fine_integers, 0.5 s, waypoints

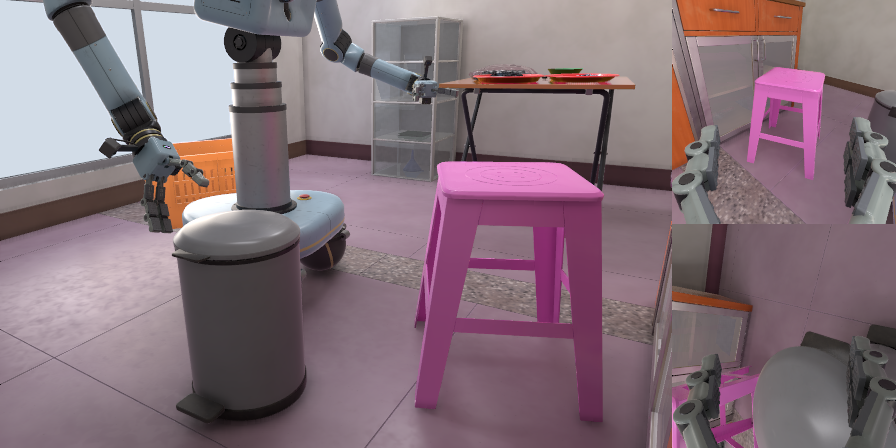R 180 -591 438, 69 -36 -63, -70 -13 -70, 104. L 446 348 572, 49 -87 -7, -87 -50 1, 104. Camera 748 -1281 687, -35 88 -31, 93 37 -2
18017,-59070,43751,-18225,18759,-11883,10400,44627,34783,57204,16476,-9458,15242,10399

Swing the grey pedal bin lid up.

18899,-59962,37394,-18245,18834,-12054,10400,44617,34781,57175,16478,-9454,15242,10400
